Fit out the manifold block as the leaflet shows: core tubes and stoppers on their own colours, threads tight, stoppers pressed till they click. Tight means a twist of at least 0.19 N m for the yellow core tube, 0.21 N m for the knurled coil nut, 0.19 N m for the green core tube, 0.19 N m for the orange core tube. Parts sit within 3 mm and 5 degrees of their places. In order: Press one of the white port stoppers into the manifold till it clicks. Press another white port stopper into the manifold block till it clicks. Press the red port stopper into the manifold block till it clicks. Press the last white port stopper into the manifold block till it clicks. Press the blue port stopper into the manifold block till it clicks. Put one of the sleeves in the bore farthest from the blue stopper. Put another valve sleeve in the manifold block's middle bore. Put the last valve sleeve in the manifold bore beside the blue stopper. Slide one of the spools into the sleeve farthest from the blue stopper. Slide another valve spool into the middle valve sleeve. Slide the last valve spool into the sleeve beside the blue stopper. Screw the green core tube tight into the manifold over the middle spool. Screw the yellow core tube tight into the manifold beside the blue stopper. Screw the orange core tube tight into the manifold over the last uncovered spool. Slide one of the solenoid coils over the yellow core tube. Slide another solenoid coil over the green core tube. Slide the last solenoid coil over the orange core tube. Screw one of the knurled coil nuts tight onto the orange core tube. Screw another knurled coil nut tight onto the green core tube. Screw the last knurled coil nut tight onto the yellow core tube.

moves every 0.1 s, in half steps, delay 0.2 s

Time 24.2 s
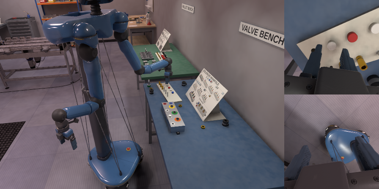C531 R383712453500600500412500547094e420676520 L560725676500600500463500407040e490668637

L500532500
L500528500
L500516500
L500508500
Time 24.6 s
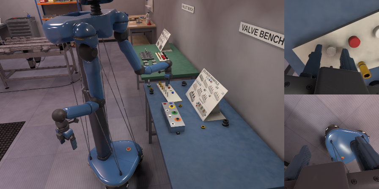C531 R383712453500600500412500547094e420676520 L560730675500600500463500407040e491668637

hold
hold
hold
hold
L500500500500500500460
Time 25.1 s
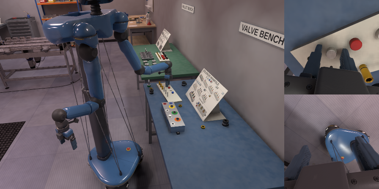C531 R383712453500600500412500547094e420676520 L560733675500600500463500407040e491668637

hold
hold
hold
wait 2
L500496500
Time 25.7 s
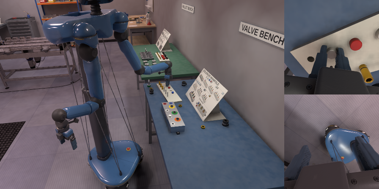C531 R383712453500600500412500547094e420676520 L560733675500600500463500407021e491668637

L500482500
L498466500
L498456500
L500454500
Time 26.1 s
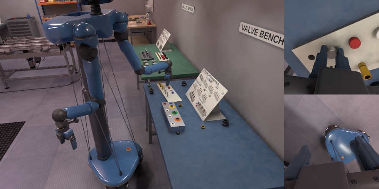C531 R384712453500600500412500547094e420676520 L560730675500600500463500407021e491668637

L500470500
hold
hold
hold
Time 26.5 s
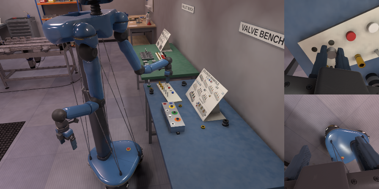C531 R383712452500600500412500547094e420676520 L560722675500600500463500407021e490668637

L500492488
L498484471
L495478449
L491476428
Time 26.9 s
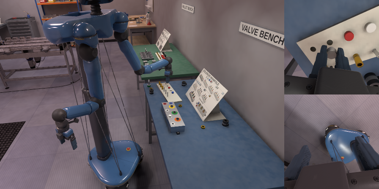C531 R384712453500600500412500547094e420676520 L560721673500600500463500407021e490669636

L489474414
L490474406
L491476402
L489478402
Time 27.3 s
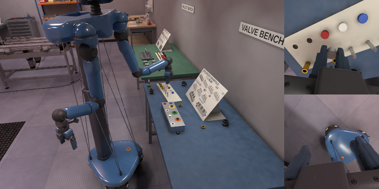C531 R383712452500600500412500547094e420676520 L558716657500600500463501407021e485671630

L489484402
L489488402
L491492402
L491496402
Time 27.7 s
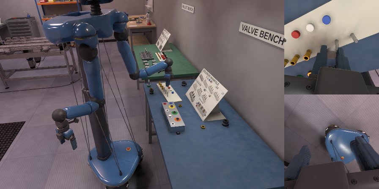C531 R383712453500600500412500547094e420676520 L556712635500600500463501407021e480673623

L489498402
L489500402
L491504402
L491506402
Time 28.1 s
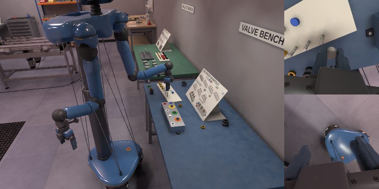C531 R383712452500600500412500547094e420676520 L553711613500600501463501407021e477674618

L491506402
L489506402
L489508402
L491510402
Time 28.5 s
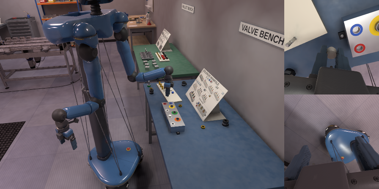C531 R383712453500600500412500547094e420676520 L551712591500600501463500407021e477674614

L491512402
L490512404
L491512410
L492512420
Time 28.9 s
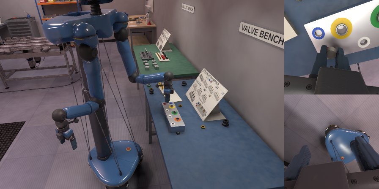C531 R383712453500600500412500547094e420676520 L548714570500600501463500407021e479673608

L496510441
L499508464
L498504484
L501500496
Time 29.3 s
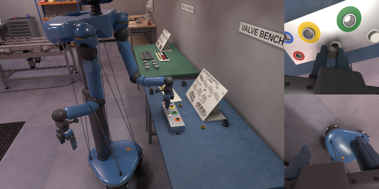C531 R383712452500600500412500547094e420676520 L546717555500600500463500407021e483671601

hold
hold
L500504500
L500510500
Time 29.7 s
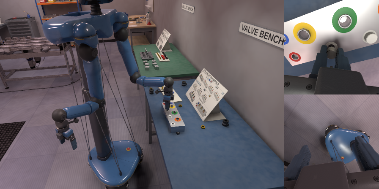C531 R383712453500600500412500547094e420676520 L546717553500600500463500407021e483671601

L500514502
L500516502
L500518500
L500518500
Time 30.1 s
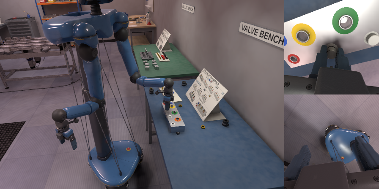C531 R383712452500600500412500547094e420676520 L546720553500600500463500407021e483671601

L500516500
L500516500
L500518500
L500516500
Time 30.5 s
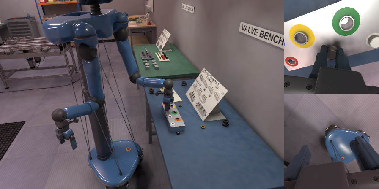C531 R383712453500600500412500547094e420676520 L546722553500600500463500407021e483671601

L500508502
L500502502
L500500500
hold
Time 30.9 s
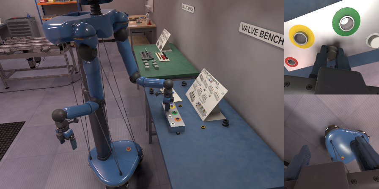C531 R383712453500600500412500547094e420676520 L546722553500600500463500407021e483671601

hold
L500500500500500500519
hold
hold
hold
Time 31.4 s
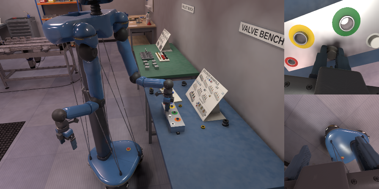C531 R383712453500600500412500547094e420676520 L546722553500600500463500407021e483671601

hold
hold
hold
hold
L500490500
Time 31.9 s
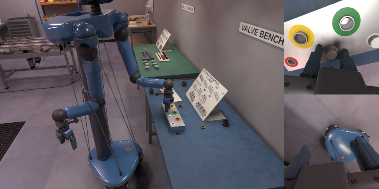C531 R383712452500600500412500547094e420676520 L546722553500600500463500407040e483671601

L500470500
L501454508
L504448519
L505452539
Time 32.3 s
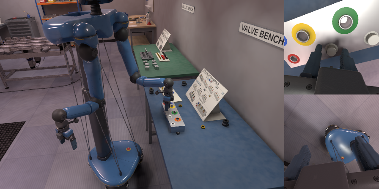C531 R383712452500600500412500547094e420676520 L546718554500600500463500407040e483671601

L508464562
L512480578
L512490590
L514496597
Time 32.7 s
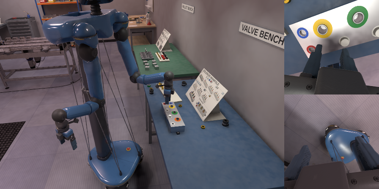C531 R383712452500600500412500547094e420676520 L548708564500600500463500407040e483671604

L514502597
L514504597
L514506597
L516506597
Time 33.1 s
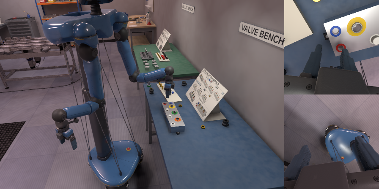C531 R383712453500600500412500547094e420676520 L551708585500600499463499407040e480673610

L516508597
L514508597
L514510597
L513512599
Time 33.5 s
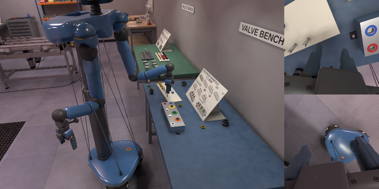C531 R383712452500600500412500547094e420676520 L554709607500600499463499407040e479674616

L514514597
L516516597
L516518597
L516522597
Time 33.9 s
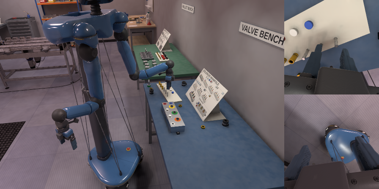C531 R383712453500600500412500547094e420676520 L557712628500600499463499407040e480673620

L516528597
L514530593
L513532584
L511530568
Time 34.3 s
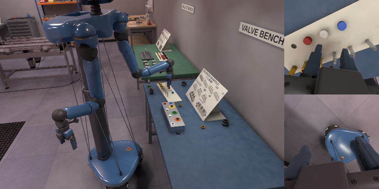C531 R383712453500600500412500547094e420676520 L561718650500600499463499407040e485672626

L508526545
L505518525
hold
hold
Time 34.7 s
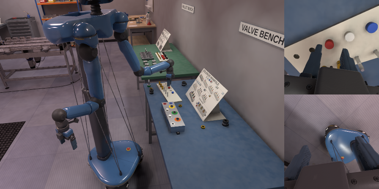C531 R384712453500600500412500547094e420676520 L563724663500600499463499407040e489670632

L500500500
hold
L500504500
L500510500
